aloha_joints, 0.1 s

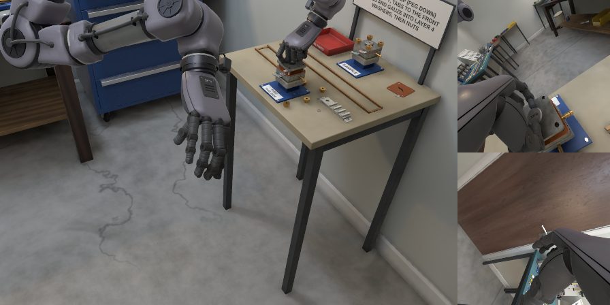R joints -17 26 135 159 94 -157, 339 -368 291, -13 -48 -87, 90 -42 10, 96, tips 15 -12 123, 26 105 124, 5 106 125, -16 106 122, -40 102 103. L joints -15 25 99 56 -99 -114, 224 333 100, -1 3 -100, 48 88 2, 13, tips 15 -26 109, 22 -65 110, 5 -45 63, -12 -42 56, -28 -40 51. Torso joints 734. Base. Camera 670 -828 797, -37 65 -66, 85 52 3
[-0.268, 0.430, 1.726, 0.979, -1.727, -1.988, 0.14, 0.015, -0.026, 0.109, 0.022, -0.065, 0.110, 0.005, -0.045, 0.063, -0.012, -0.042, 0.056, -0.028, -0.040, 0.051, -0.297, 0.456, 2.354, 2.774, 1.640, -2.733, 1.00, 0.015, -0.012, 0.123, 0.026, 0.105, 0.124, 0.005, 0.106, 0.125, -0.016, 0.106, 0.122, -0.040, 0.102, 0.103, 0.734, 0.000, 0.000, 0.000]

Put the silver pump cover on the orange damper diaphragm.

[-0.265, 0.428, 1.721, 0.976, -1.727, -1.992, 0.00, 0.018, -0.042, 0.102, 0.022, -0.050, 0.102, 0.005, -0.044, 0.063, -0.012, -0.042, 0.056, -0.027, -0.040, 0.051, -0.297, 0.457, 2.354, 2.775, 1.640, -2.733, 1.00, 0.015, -0.012, 0.123, 0.026, 0.105, 0.124, 0.005, 0.106, 0.125, -0.016, 0.106, 0.122, -0.040, 0.102, 0.103, 0.734, 0.000, 0.000, 0.000]
